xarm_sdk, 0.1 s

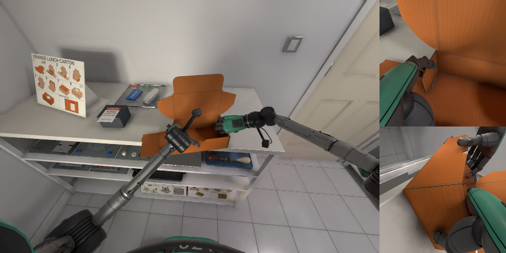R 572 -127 932, 55 27 -79, -31 94 10, 7, tips 15 36 124, 20 57 125, 4 58 124, -13 56 122, -27 60 109. L 505 43 959, 38 -41 -83, -68 -73 4, 96, tips 13 30 112, 21 -123 113, 4 -128 112, -12 -124 110, -29 -120 90. Base. Head 3 43. Camera 92 4 1426, 71 4 -70, 6 -100 0
right.set_servo_cartesian([572.0, -126.6, 931.6, 172.6, 36.9, -166.1])
right.set_gripper_position(59)
right.move_thumb(14.8, 35.7, 123.7)
right.move_index(20.3, 56.9, 124.6)
right.move_middle(4.2, 57.7, 124.1)
right.move_ring(-13.0, 56.4, 121.8)
right.move_little(-27.2, 60.5, 109.0)
left.set_servo_cartesian([505.0, 43.1, 958.6, 176.9, -33.9, -41.0])
left.set_gripper_position(850)
left.move_thumb(13.1, 30.2, 111.8)
left.move_index(21.3, -122.7, 113.3)
left.move_middle(3.9, -127.9, 111.7)
left.move_ring(-12.0, -124.0, 110.1)
left.move_little(-29.2, -119.6, 89.9)
base.move(0.0, 0.0, 0.0)
head.move(3.3, 43.1)

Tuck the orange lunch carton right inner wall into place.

right.set_servo_cartesian([569.5, -124.6, 931.1, 174.6, 37.8, -166.0])
right.set_gripper_position(0)
right.move_thumb(15.1, 45.0, 120.8)
right.move_index(20.2, 54.9, 124.1)
right.move_middle(4.2, 57.3, 123.6)
right.move_ring(-12.2, 54.5, 121.4)
right.move_little(-27.3, 60.8, 108.9)
left.set_servo_cartesian([506.1, 42.5, 952.8, 174.4, -34.0, -39.3])
left.move_thumb(16.1, 30.7, 111.9)
left.move_index(8.2, -138.9, 98.2)
left.move_middle(10.7, -91.9, 119.8)
left.move_ring(-12.0, -123.6, 110.7)
left.move_little(-29.2, -119.7, 89.7)
base.move(0.1, 0.0, 0.0)
